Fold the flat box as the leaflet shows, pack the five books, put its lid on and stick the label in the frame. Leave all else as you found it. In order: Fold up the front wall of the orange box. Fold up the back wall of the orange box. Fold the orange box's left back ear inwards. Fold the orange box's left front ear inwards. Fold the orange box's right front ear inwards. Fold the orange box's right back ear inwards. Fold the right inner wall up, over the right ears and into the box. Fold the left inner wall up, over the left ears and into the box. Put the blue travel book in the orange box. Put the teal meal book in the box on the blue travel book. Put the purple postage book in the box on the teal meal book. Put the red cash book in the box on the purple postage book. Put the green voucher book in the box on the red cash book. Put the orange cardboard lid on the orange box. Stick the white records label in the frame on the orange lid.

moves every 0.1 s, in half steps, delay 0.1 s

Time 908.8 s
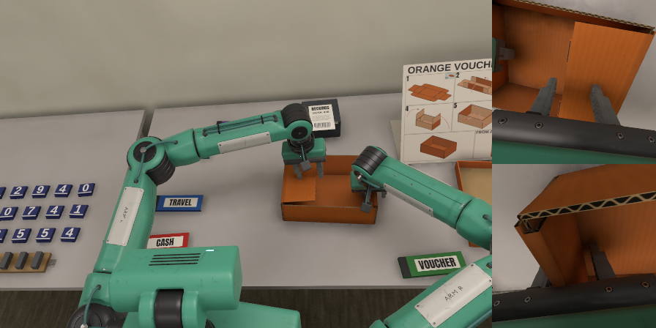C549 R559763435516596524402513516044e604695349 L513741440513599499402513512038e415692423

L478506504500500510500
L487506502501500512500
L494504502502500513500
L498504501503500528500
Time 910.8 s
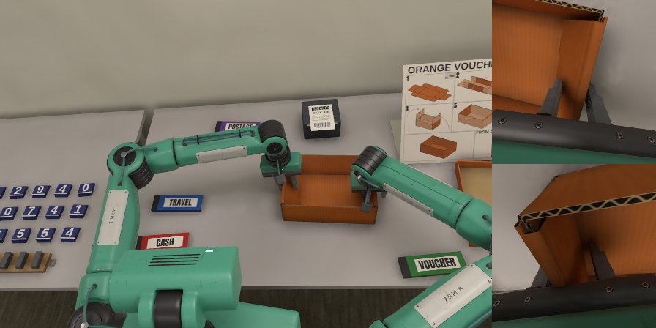C549 R559763435516596524402512516044e604695348 L498757442507600500401507512032e404698426

L496536501502500520486
L494522502
L485520503500500507490
L482518503500500507490
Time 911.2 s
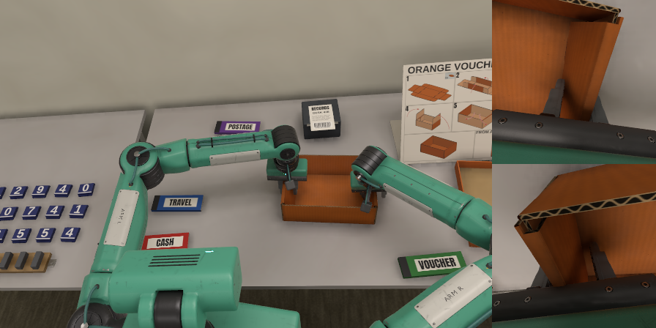C549 R559763435516596524402513516044e604695349 L498760442499600501401499512026e407698426

L480516502500500507490
L482516503499500506490
L485516503501498504490
L487514507514498502490e494488499
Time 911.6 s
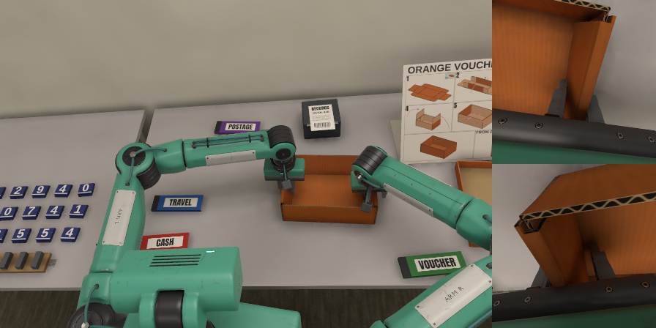C549 R559763435516596524402513516044e604695349 L497760442502600500401502512018e403699426

L489512508527500503492e495474496
L491510509522500504494
L495510506510498503495
L496508505502500499495
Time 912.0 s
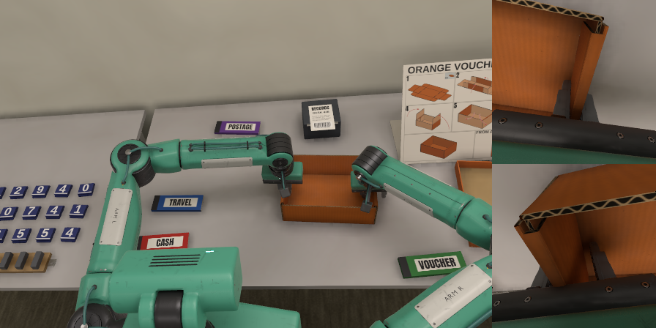C549 R559763435516596524402513516044e604695349 L495760442502599513401500512009e403695426

L496508505502500499500
hold
L496508505504498499510
L494510509518498504503
L492512513533496511506
L489522513529494516500
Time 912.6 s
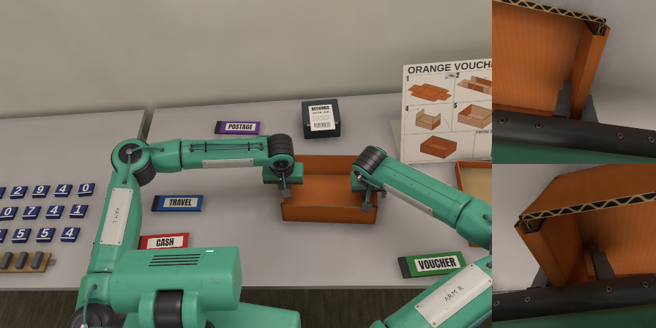C549 R559763435516596524402513516044e604695349 L495760443501598518401498512009e404693425

L487534509518494521500
L492540506511494519500
L492536503
L492542503506496508500
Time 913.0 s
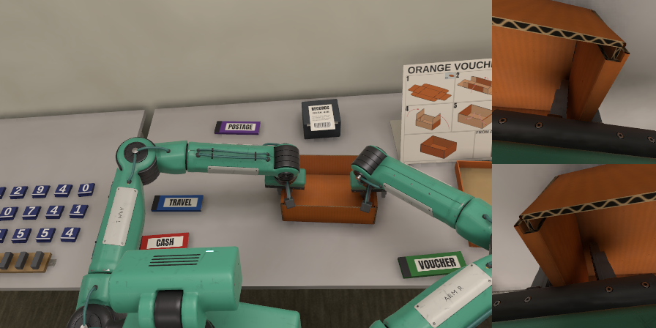C549 R559763435516596524402513516044e604695349 L495763444493596526401490510016e407693425

L492544503
hold
L492542503506496508508
L494540505
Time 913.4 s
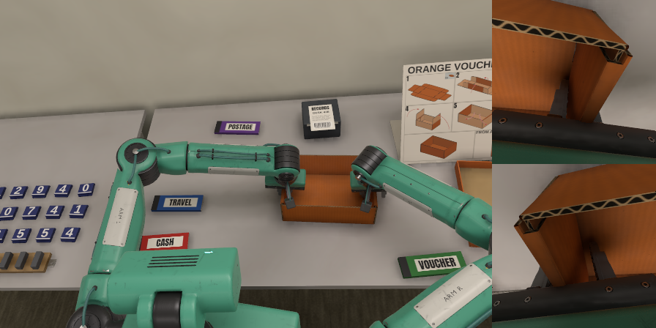C549 R559763435516596524402513516044e604695349 L494763444493596526401490509019e407693425

L498536504507498507520
L499528506
L499522506
L499520506
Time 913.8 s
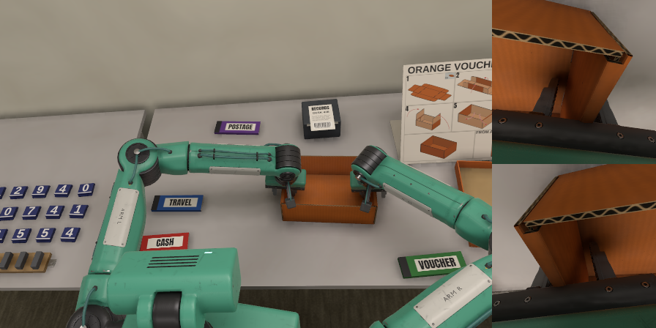C549 R559763435516596524402513516044e604695349 L494763444491596525401488509044e408693425

hold
hold
R499506498491498514478 L504502499489502488478e481508504
R494490495480496530463 L506486495474504477462
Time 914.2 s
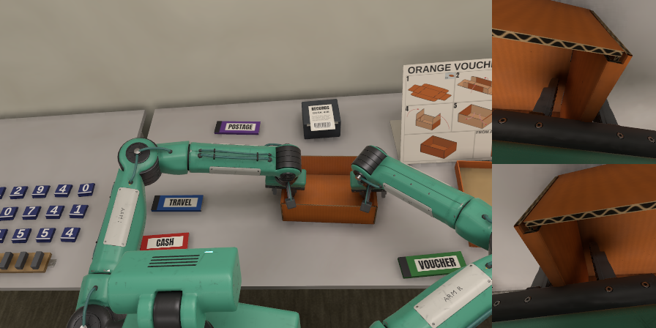C549 R558764434515596523402512516044e604695349 L494763444491596526401489509043e407694425

R496486498485496523500 L503482498481502481500
R495484496
L495490496502500499500
R499494496 L493494497
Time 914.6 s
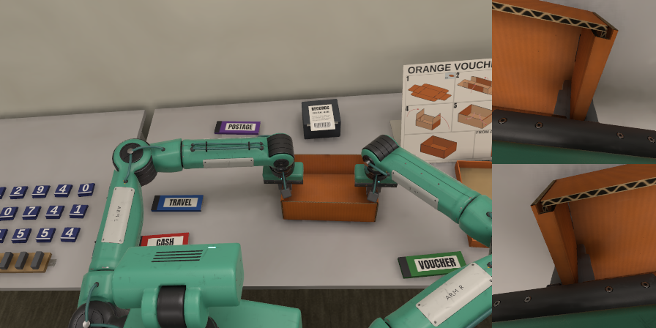C549 R558762434502599513401500513010e604696348 L496761443501599513401500512009e403696426

R490490497500500500497 L483490497
R473482493 L468482493
R441480483e486482518 L435480485
R412484475 L406486477e412484495
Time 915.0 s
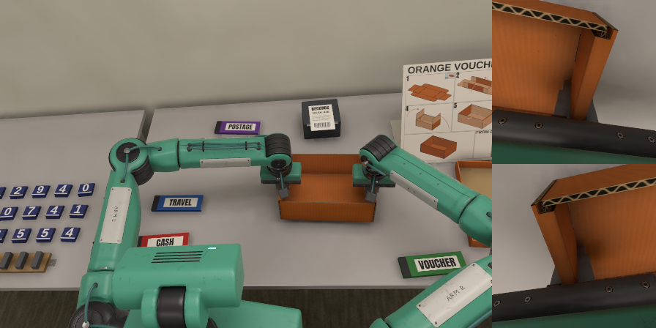C549 R555760434501599514401500513009e604695349 L493759442501599514401500512009e400694426

R394490470 L388492472
R389494469 L384494470
R389498469 L384498470
R390500468e453484554 L384498470e390500471
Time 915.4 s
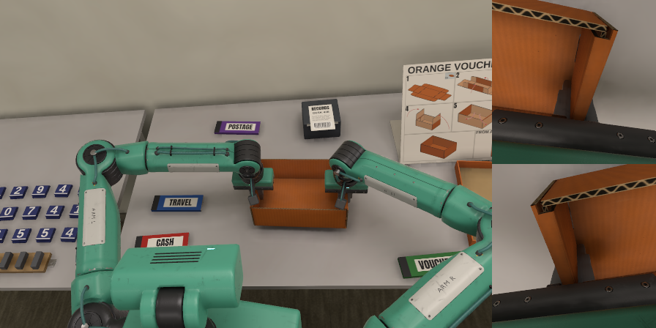C549 R534758428502599514401500513009e598691356 L472758437502599514401500512009e378692424

R393504469e449484556 L387502471e395502465
R403506472e450490554 L398506472e403510464
R429512480 L423512479e427512471
R456516487500500500525 L451514486500500500525
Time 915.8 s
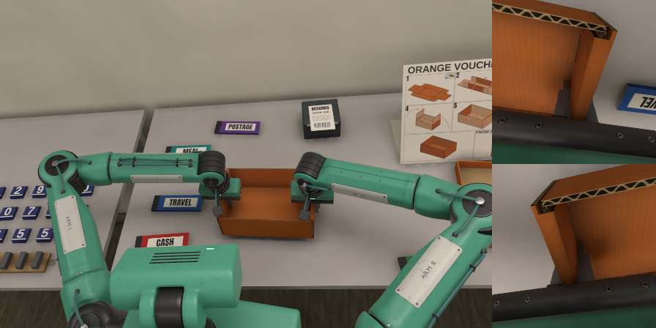C549 R510760422502599514401500513009e586687369 L447759431502599514401500512009e353693416

R483510493 L478508494
hold
L499498498
hold
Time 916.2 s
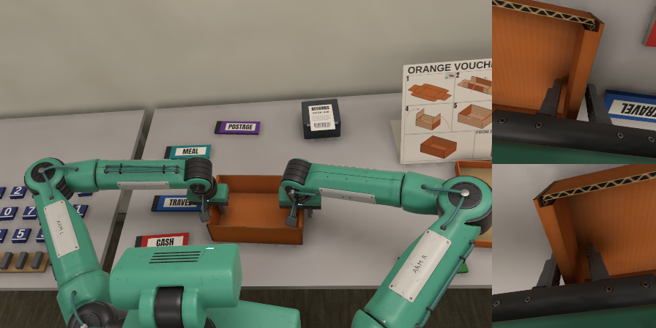C549 R506762421502599514401500513034e585688371 L443761430502599514401500512034e350694414

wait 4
R500498497 L500498497
hold
R499498496 L500498497
L500498497
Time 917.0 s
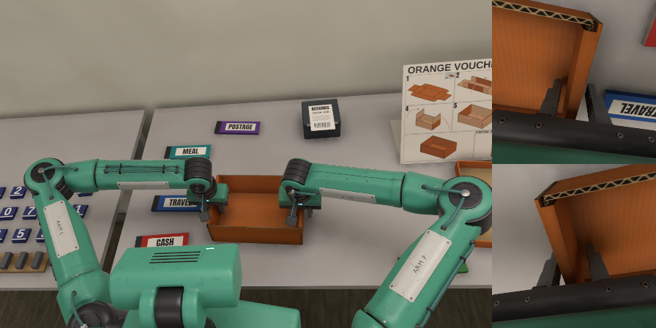C549 R506761421502599514401500513034e585688371 L443761430502599514401500512034e350694414

hold
hold
R500454497491500501506 L502454496491500501506
R499410496484500502526 L501410494484500502526
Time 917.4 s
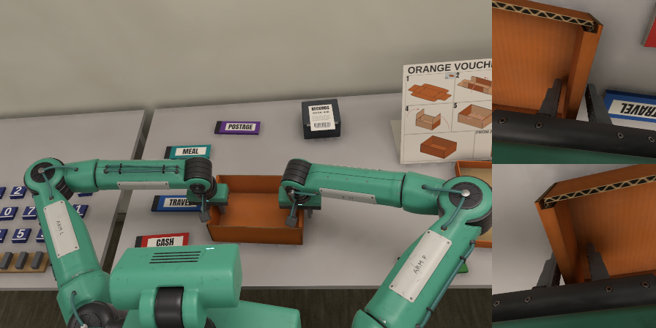C549 R506761420502599513401500513034e585688371 L443760430502599513401500512034e350694414

R497388492482500503500 L503388493482500503500
R496398491482500503500e486460495 L496398495482506503506e510462493
R498436497 L475436506488534501500e486486488
L451476518496564501504e463510483
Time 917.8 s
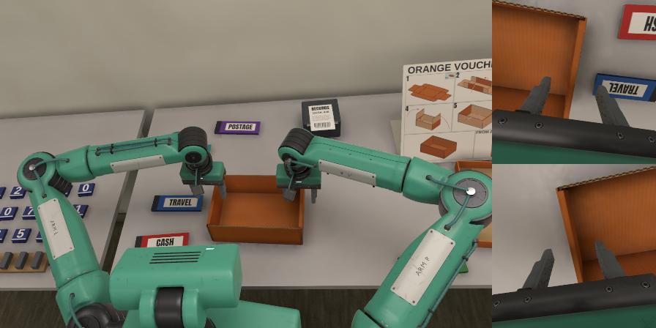C549 R506738420500600501401500513060e583678369 L441738430500600500402500522065e350686412

L436500524500580500500
R499500498 L436502524502582499505
L438504523502582499500
L438504523501584502505
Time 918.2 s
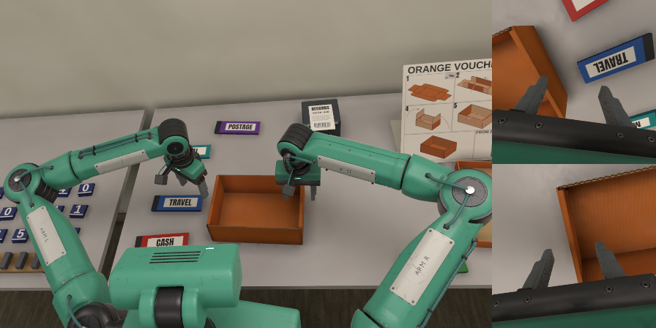C549 R505738420500600500401500513060e583679369 L430738434501600500426501567074e342690408

L438508523501584502500e464520477
L440512523502582499505e462522475
L442518522502582499500e465522476
L447524519501578502500
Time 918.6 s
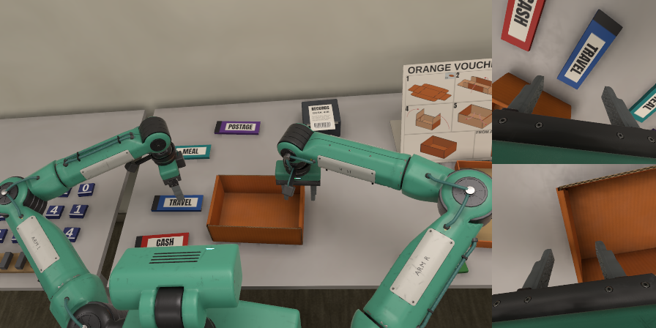C549 R505738420500600500401500513060e583679369 L416740440501600500478500598084e333696403

L468518511501550502500
hold
hold
hold
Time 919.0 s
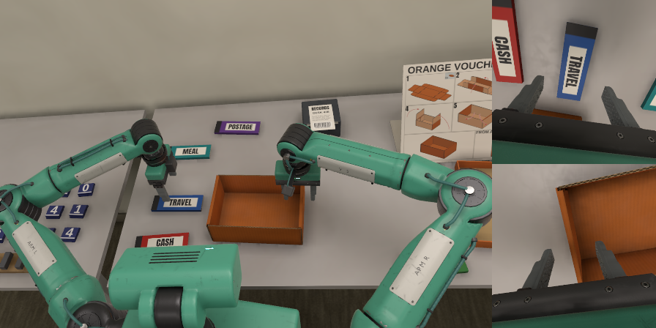C549 R505739420500600500401500513060e583679369 L411743442500600500508500600084e328699400

L500498497500500500500
hold
L500522500
L502566499
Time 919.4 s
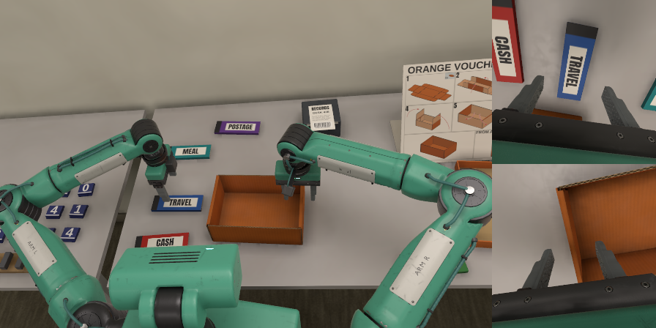C549 R505738420500600500401500513060e583679369 L411744442500600500508500600084e328699400

L500588497
L499580498
L500558497e498516501
L502538496
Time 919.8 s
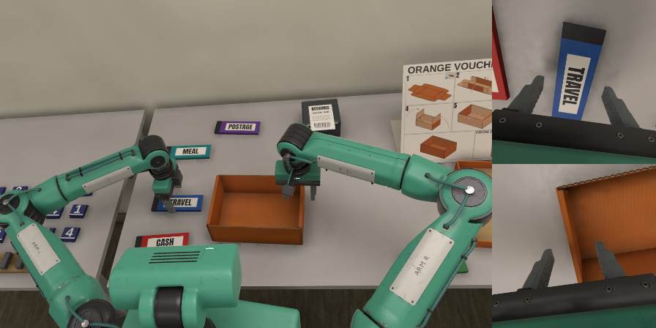C549 R505739420500600500401500513060e583679369 L410761442500600500508500600084e327705400

L500520497
L502508499
hold
hold
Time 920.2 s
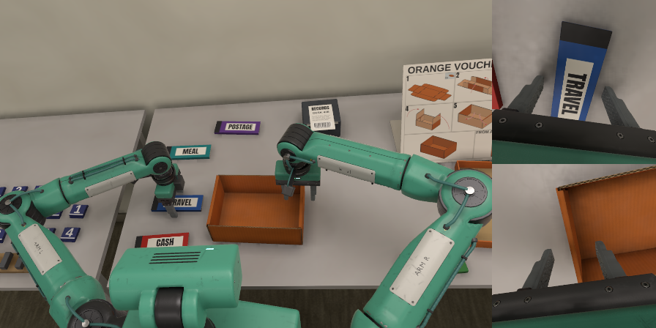C549 R505738420500600500401500513060e583679369 L411765442500600500508500600084e327707400

L500498497500500500465
hold
hold
hold
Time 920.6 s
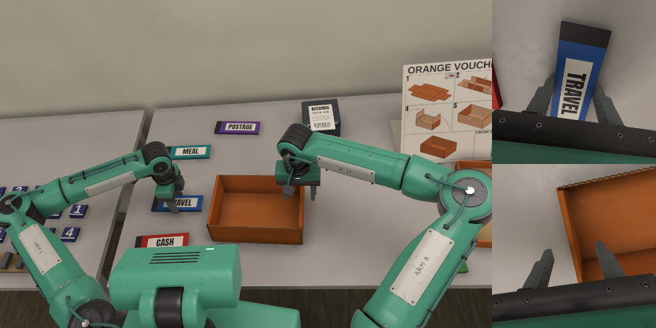C549 R505739420500600500401500513060e583679369 L411765442500600500508500600055e327707400

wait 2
R535498490500506500500 L502476499
R567498483500510500500 L502452499
R585498481498512501500 L503426498
R578500481498510501500e546510452 L506412495
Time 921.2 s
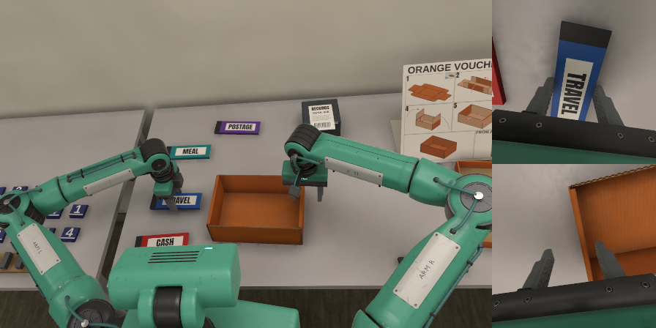C549 R512738418500600500401500517060e588680364 L411761443500600500508500600055e327705400

R548500488500506500500 L533406488
L568408478500502500500
R502500499 L594426469e571454547
L607446464500502500500e580456548
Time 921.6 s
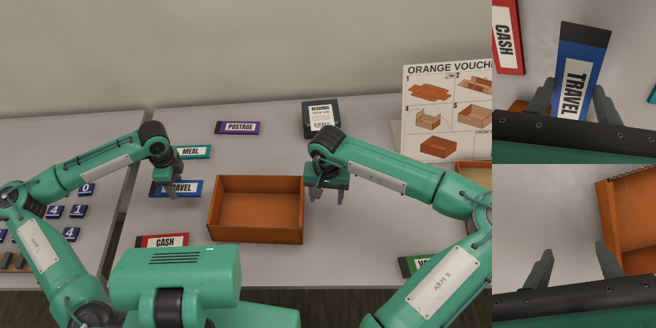C549 R522739416500600500402500521060e594681357 L418742440500600500509500600055e333698404

L615464461500504500500e591464550
L621478459e598472550
L621490459e603480546
L612498461500502500500e600484539
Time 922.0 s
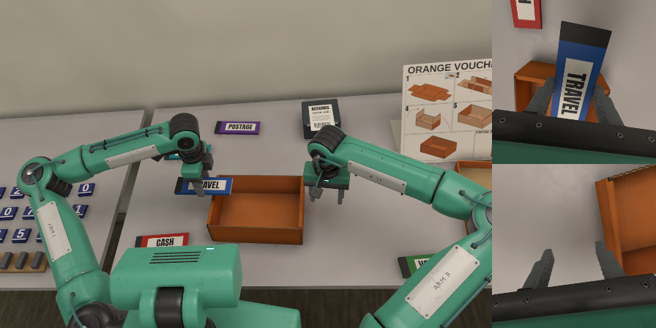C549 R523739416500600500402500522060e594681357 L442733432500600500511500599055e352689414

L570500474e562488521
L525498490e523498508
L499498498500500497500
hold
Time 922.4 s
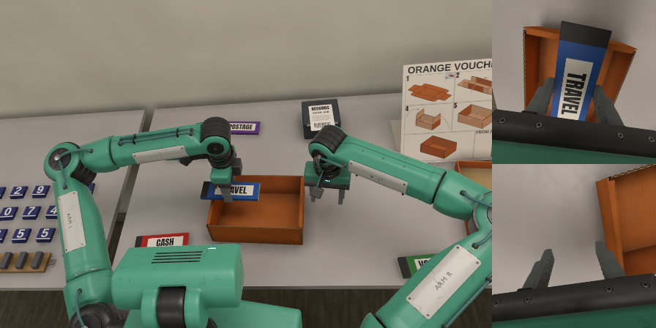C549 R523739416500600500402500521060e594681357 L458733427499600500512500599055e366686419

hold
hold
L554518496500498500500
L602542490
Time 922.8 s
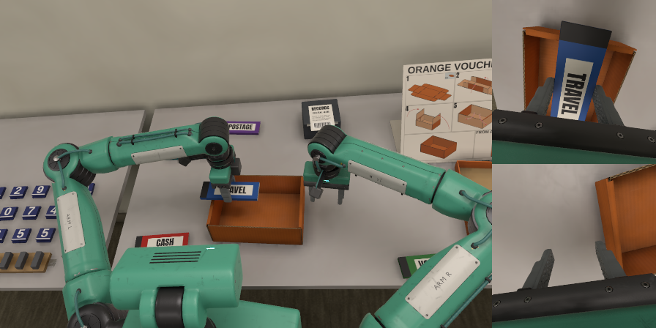C549 R523739416500600500402500522060e594681357 L459733427500600500511500599055e369687420

L595574491500498500500e592526527
L551596492e550540518
L516606495e521554515
L502602496e511554512
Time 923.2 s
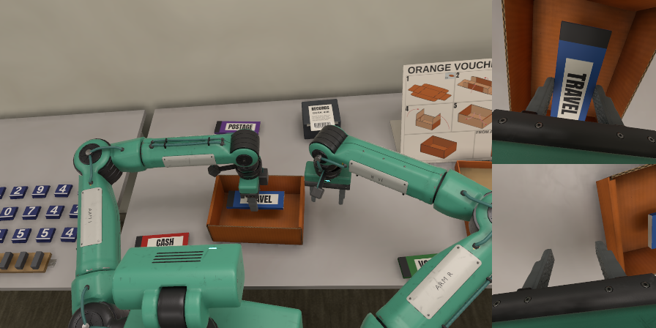C549 R523739416500600500402500522060e594681357 L475748426500600500510500599055e381692424

L499570498
L499536498500500500517
L499510498
L498502497
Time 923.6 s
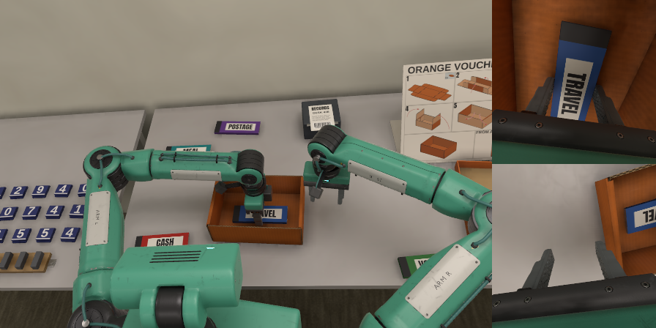C549 R523739416500600500402500521060e594681357 L475764425500600500510500599072e383700426

L499498498
hold
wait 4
L496498498
hold
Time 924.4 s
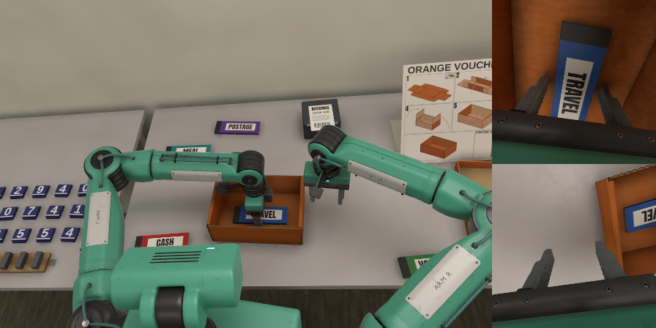C549 R523739416500600500402500521060e594681357 L475764425500600500510500599072e383700426

hold
hold
L499448498
L499398498
L499374498e501438487
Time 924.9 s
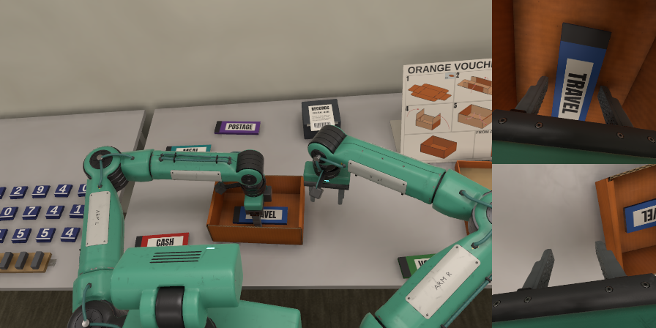C549 R523739416500600500402500521060e594681357 L475760425500600499510501599072e382699426

L494386505e498444487
L465430537e475474489
L434474573500498500503e449500490
L417498593
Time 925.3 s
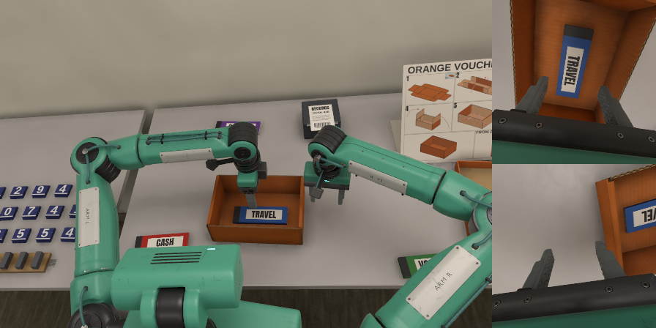C549 R523739416500600500402500521060e594681357 L471738431500600500510500599073e376688422

L415502594
L415502591
L417500590501498502504e457512489
L417502590e462508488
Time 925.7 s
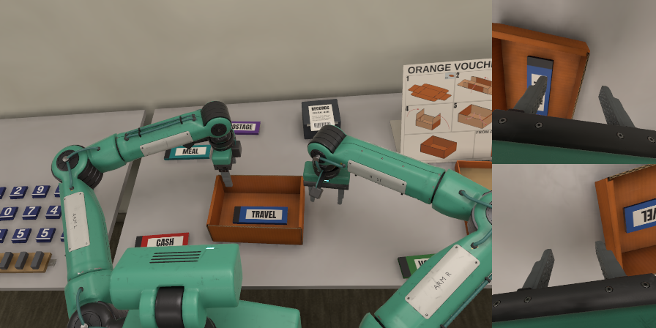C549 R523739416500600500402500521060e594681357 L455738449500600499509501600075e366692421

L417502590
L417504590
L418506592503498500503
L418506592e496510501
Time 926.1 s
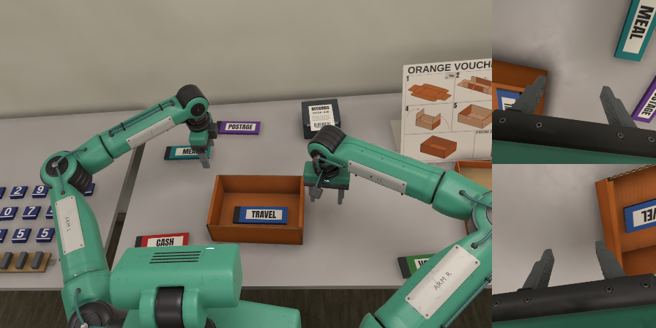C549 R523739416500600500402500521060e594681357 L435739471500600499508501600082e358695418

L417510590e502508503
L419514589503498500500e510512507
L425518584e517516510
L453512551
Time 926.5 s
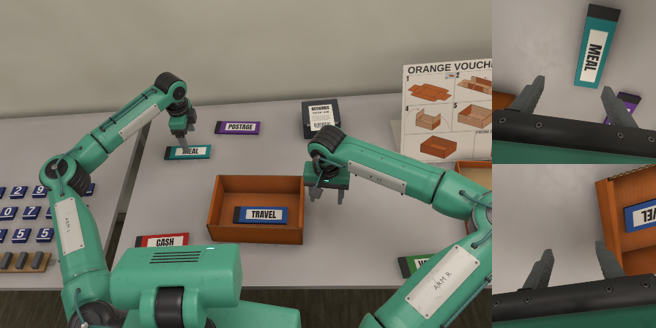C549 R522739416500600500402500521060e594681357 L420741488500600500507500600082e358696419

L486504518501500502503
hold
L503496498
hold
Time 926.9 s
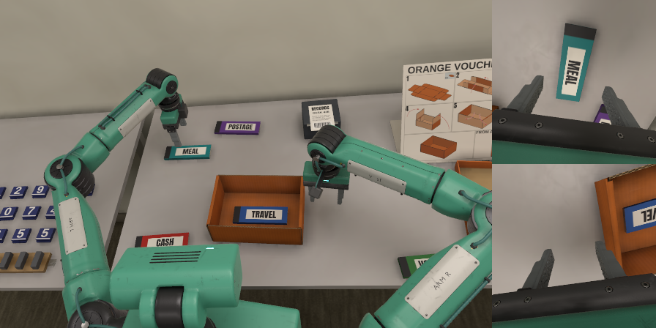C549 R522739416500600500402500521060e594681357 L414743495500600500507500600085e360698420

L500498497
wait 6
L502498499
hold
hold
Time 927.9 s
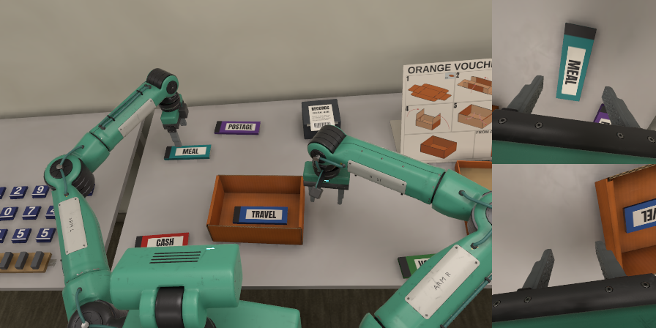C549 R522739416500600500402500521060e594681357 L414743495500600500507500600085e360698420

hold
L501542494
L500582493
L498592494499498498500e496538505
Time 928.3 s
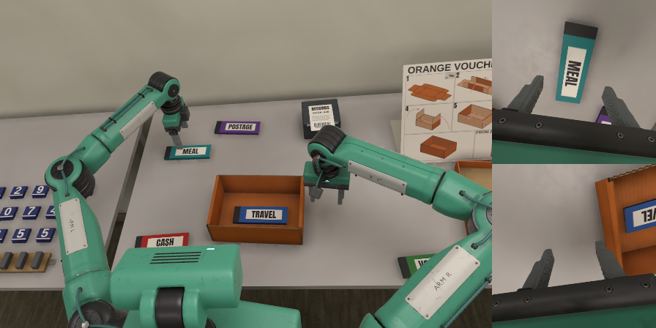C549 R523739416500600500402500521060e594681357 L414749495499600500507500600085e359699420

L499568498e500528503
L500546497
L500530497
L500512497
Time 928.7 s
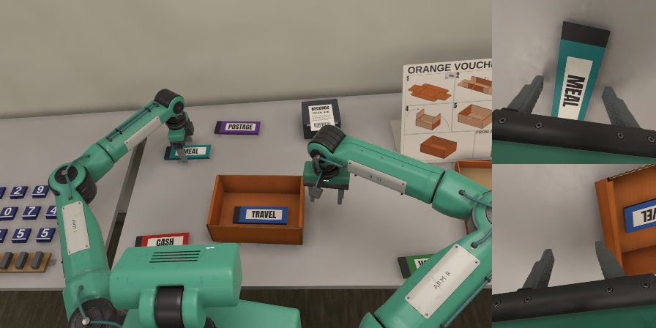C549 R522739416500600500402500521060e594681357 L414763495500600500506500600085e358706420

L500502497
hold
L500498497501500502464
hold
hold
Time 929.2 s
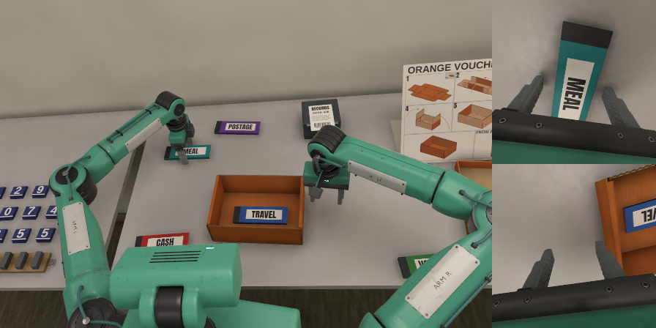C549 R522739416500600500402500521060e594681357 L414765495500600500506500600085e358707420

L499496498
hold
hold
hold
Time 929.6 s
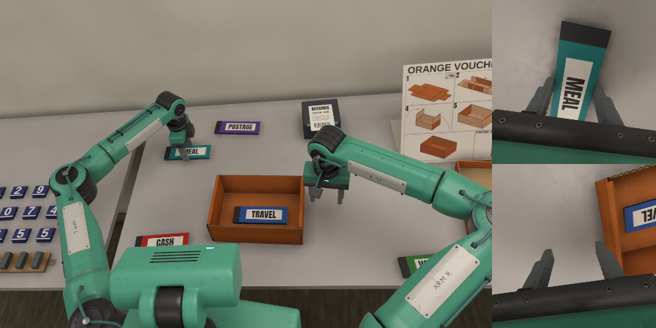C549 R522739416500600500402500521060e594681357 L414764495500600500506500600055e358707420

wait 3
L502476499
L502452499
L500426497
L503414490
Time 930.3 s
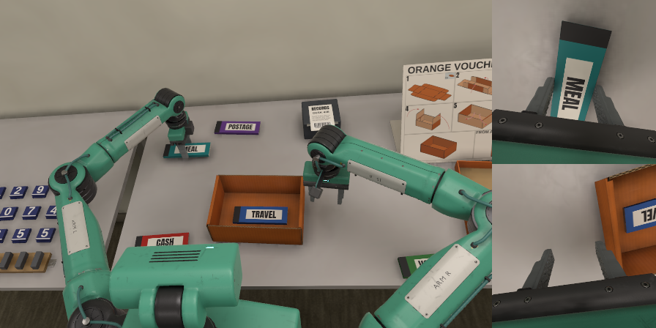C549 R522739416500600500402500521060e594681357 L414760495500600500506500600055e358705420

L525410462500502500500e500458493
L549420428e492458489
L562434405500502500500e490466490
L568452396e491478491
